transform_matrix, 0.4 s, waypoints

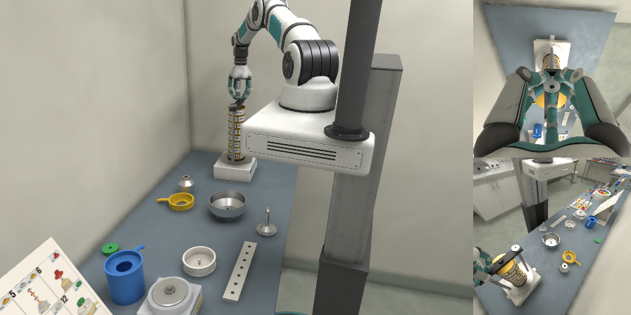R 485 -586 372, 0 0 -100, -74 67 0, 24, tips 0 -21 146, 19 -6 147, 11 15 147, -12 16 146, -19 -6 146. Base. Camera -96 858 749, 35 -84 -41, -92 -39 1
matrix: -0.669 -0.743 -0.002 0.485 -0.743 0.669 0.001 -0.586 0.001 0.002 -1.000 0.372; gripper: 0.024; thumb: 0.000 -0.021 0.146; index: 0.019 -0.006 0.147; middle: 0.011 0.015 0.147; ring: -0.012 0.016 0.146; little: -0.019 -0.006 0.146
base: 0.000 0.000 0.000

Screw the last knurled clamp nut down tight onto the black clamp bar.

matrix: -0.538 -0.843 -0.004 0.486 -0.843 0.538 0.002 -0.586 0.001 0.004 -1.000 0.373; gripper: 0.026; thumb: 0.000 -0.022 0.146; index: 0.021 -0.007 0.147; middle: 0.013 0.016 0.147; ring: -0.011 0.016 0.146; little: -0.020 -0.006 0.146
